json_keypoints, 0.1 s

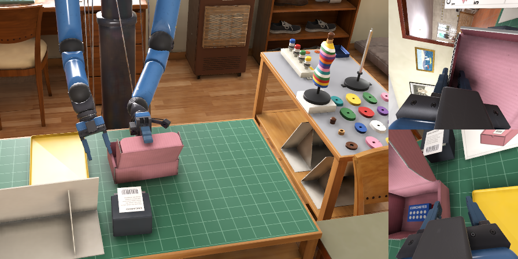R 619 -153 84, 64 22 -73, 13 -98 -18, 61. L 741 -5 196, 100 0 0, 0 1 -100, 26. Base. Camera 2059 -242 1190, -79 23 -57, 24 97 6
{"right": {"points": [542.0, -178.8, 171.9, 614.1, -113.2, 91.0, 624.4, -192.1, 76.6]}, "left": {"points": [621.3, -4.6, 196.1, 741.3, -4.7, 173.2, 741.2, -5.2, 219.6]}, "base": [0.0, 0.0, 0.000]}

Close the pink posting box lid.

{"right": {"points": [542.5, -179.2, 165.4, 613.3, -115.4, 82.2, 623.5, -193.8, 69.4]}, "left": {"points": [618.8, -2.8, 206.0, 736.5, -1.6, 166.2, 740.6, -1.6, 230.5]}, "base": [-0.1, 0.0, 0.000]}
